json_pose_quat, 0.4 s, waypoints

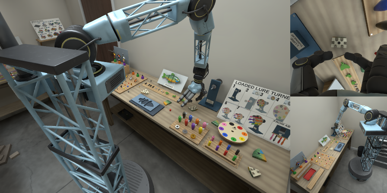R 609 -439 78, 0 0 -100, -66 75 0, 32, tips 0 -28 158, 30 122 159, 0 26 160, -30 122 159. Base. Camera -332 -458 773, 73 35 -59, 40 -92 -4
{"arm": {"position": [0.609, -0.439, 0.078], "rotation": [0.001, 0.353, -0.936, -0.002], "gripper": 0.032, "thumb": [0.000, -0.028, 0.158], "index": [0.030, 0.122, 0.159], "middle": [0.000, 0.026, 0.160], "ring": [-0.030, 0.122, 0.159]}, "base": [0.000, 0.000, 0.000]}

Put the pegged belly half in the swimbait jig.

{"arm": {"position": [0.609, -0.439, 0.079], "thumb": [0.000, -0.029, 0.158], "index": [0.030, 0.126, 0.155], "middle": [0.000, 0.027, 0.160], "ring": [-0.030, 0.126, 0.155]}}
